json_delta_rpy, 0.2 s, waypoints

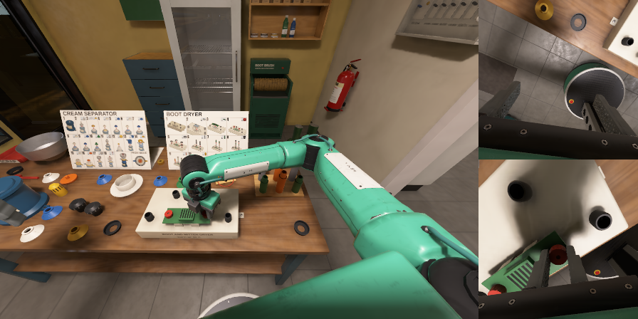R 443 18 105, 0 0 -100, -67 -75 0, 25. L 400 428 315, 0 0 -100, 0 -100 0, 110. Base. Head -15 42. Camera 135 -19 617, 72 -19 -67, -26 -97 0

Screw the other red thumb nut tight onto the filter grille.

{"right": {"position": {"x": -0.4, "y": -0.2, "z": 0.2}, "rotation": {"roll": -0.1, "pitch": 0.0, "yaw": -29.7}, "grip": 0.14}, "left": {"position": {"x": -0.3, "y": -0.5, "z": 0.3}, "rotation": {"roll": 0.1, "pitch": -0.1, "yaw": 0.0}}}
